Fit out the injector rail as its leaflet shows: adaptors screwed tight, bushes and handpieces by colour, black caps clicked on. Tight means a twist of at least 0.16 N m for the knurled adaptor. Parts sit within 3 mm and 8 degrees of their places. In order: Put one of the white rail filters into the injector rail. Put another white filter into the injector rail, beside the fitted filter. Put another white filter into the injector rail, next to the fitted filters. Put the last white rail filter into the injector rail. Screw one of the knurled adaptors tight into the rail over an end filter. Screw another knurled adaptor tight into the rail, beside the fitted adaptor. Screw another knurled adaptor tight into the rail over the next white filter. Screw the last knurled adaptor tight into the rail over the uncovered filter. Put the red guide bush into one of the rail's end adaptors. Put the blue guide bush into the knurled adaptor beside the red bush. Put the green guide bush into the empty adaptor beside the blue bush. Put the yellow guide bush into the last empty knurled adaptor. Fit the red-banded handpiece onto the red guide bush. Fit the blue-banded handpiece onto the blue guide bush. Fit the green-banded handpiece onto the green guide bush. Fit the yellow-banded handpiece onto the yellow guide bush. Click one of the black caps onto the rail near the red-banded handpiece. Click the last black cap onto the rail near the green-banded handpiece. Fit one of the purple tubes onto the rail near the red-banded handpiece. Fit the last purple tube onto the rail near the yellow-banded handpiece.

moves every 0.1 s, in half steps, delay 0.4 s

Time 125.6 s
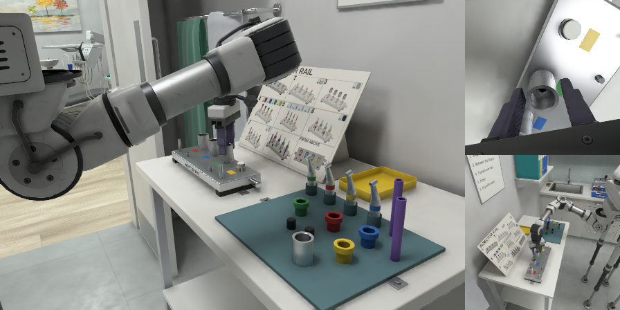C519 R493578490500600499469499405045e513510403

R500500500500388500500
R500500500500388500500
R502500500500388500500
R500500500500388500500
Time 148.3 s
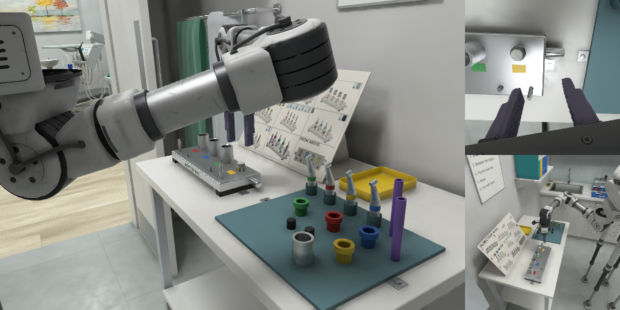C519 R503564458500600500572500431048e519511373

R531512397498454500500
R531510399500452500500e467542403
R531510399500452500500e459538403
R529512397498454500500e445506405
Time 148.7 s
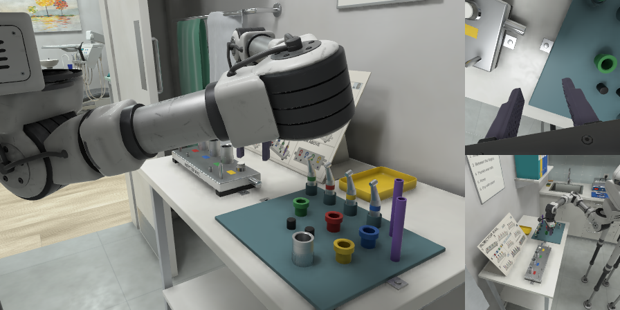C519 R509566436500600500591500460048e518516350

R529510397498454500500e437498407
R531510399500454500500e438518417
R531514399500454500500e435518424
R529518403498456500500e431500430
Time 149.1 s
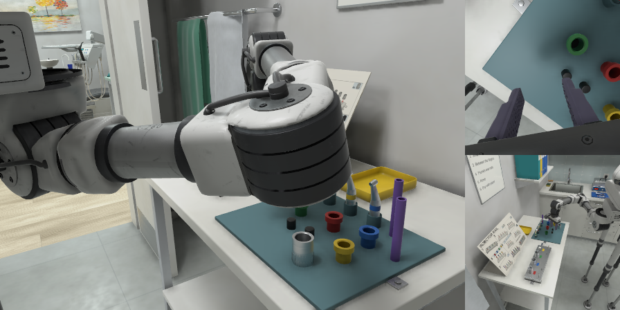C519 R516569414500600500600500493048e511524328

R523524422498464500500e445504449
R517528444500474500500
R509526471500486500500
R503520490
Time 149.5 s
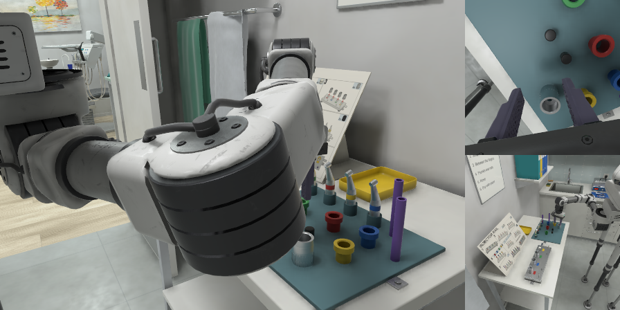C519 R522571393499600500596501527048e497527310

R500510498
hold
hold
hold
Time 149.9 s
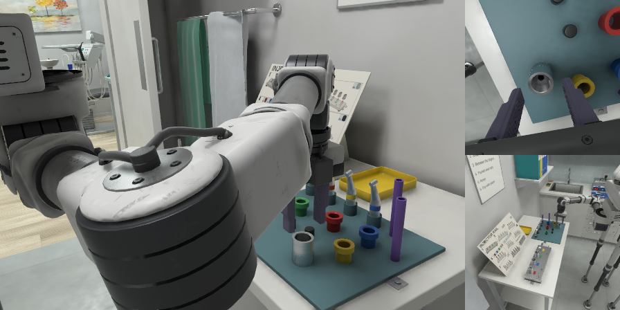C519 R525577382499600500591501542048e488529301

R498518500
R496538500
R498544500
R500536498500500500480
R500522500
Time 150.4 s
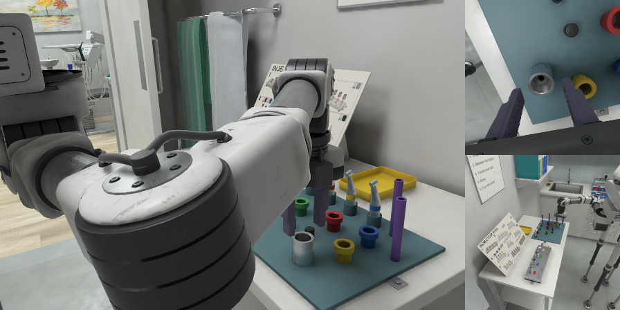C519 R525577382499600500591501542048e488530301

hold
hold
hold
hold
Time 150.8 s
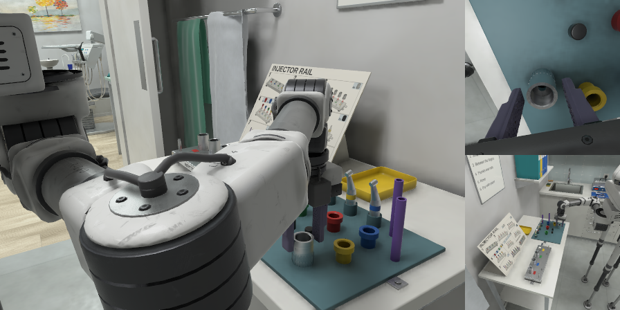C519 R524585382499600500591501542048e487534301

R500496500500498500500
R499480506500494500500
R496464518500488500490
R489462549500468500500
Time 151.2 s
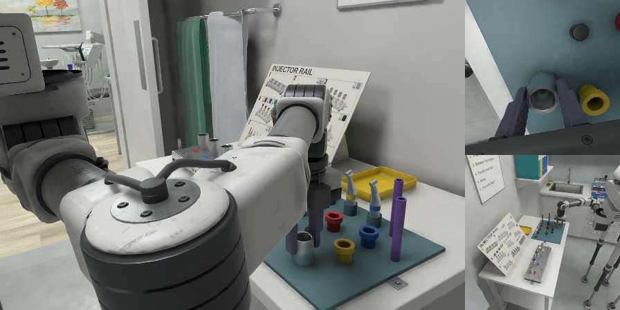C519 R524587382499600500591501542034e488534301

R481466578500446500500
R476474593500434500500
R475482597500432500500
R477486599500432500500
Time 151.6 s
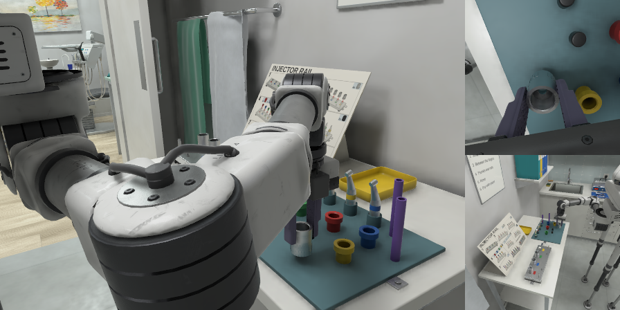C519 R524582385499600500588501548034e489532302

R477486599500432500500
R475486599502432500500
R475486599502432500500
R475486599502432500500
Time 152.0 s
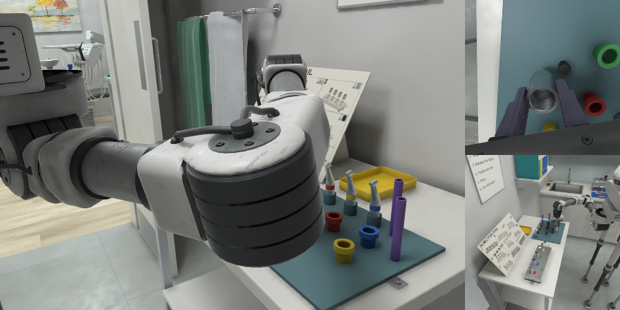C519 R519577405499600499555501583034e502529315

R475486599500432500500
R475486599500432500500
R477486599500432500500
R477486599502432500500
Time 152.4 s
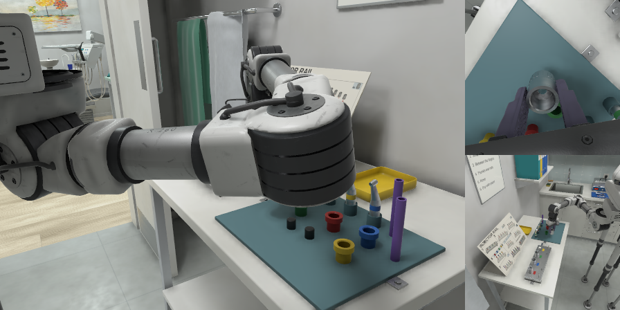C519 R514574426500600499508501600034e514528335

R477486597502430500500
R475486597502430500500
R477492595500434500500
R481504580500446500500
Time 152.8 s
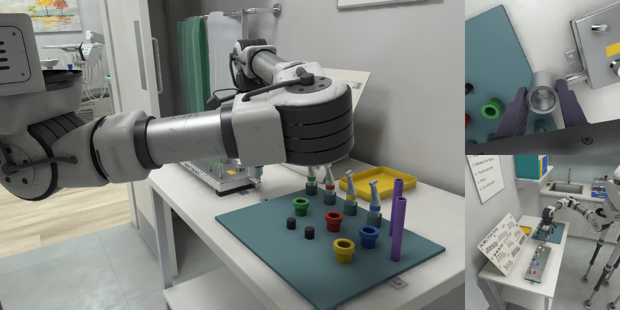C519 R509571447500600499458501591034e521527357

R486516562502458500500
R491518533502476500500
R497516510
hold
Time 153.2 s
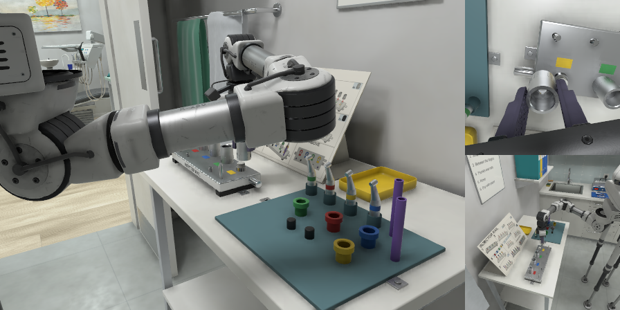C519 R504569467499600498420500560034e522526379

R500502500500500500500
hold
hold
R502512500
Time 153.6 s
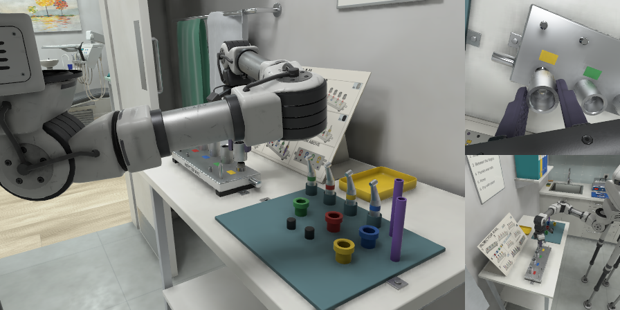C519 R502573474499600499412500547034e521528387

R502524498
R502524498
R500514500
R500508500
